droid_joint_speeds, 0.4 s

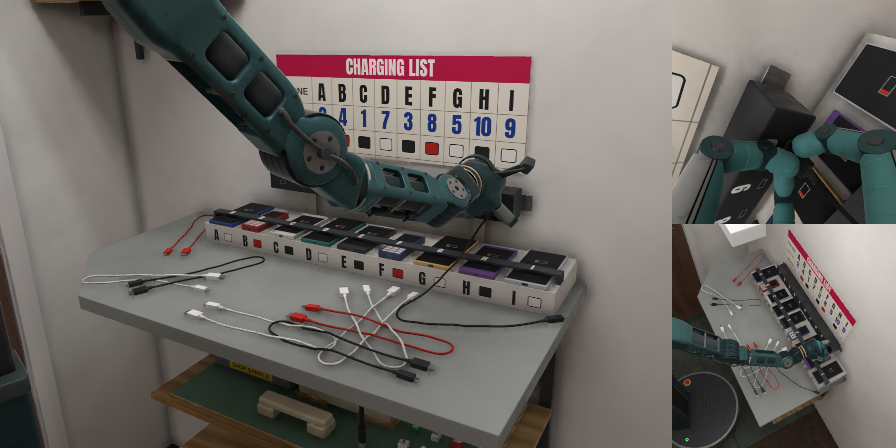R joints 4 34 37 135 -32 43, 752 43 137, 77 26 -58, -55 -18 -81, 10, tips 0 4 127, 15 9 137, -16 9 137. Torso joints 811. Base. Camera -127 -645 491, 57 76 -33, 79 -61 -3

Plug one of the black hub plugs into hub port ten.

[0.05, -0.11, 0.09, 0.01, -0.13, -0.01, 0.83, 0.000, -0.047, 0.019, 0.015, 0.008, 0.000, -0.010, 0.007, 0.000, 0.000, 0.000, 0.000, 0.000]
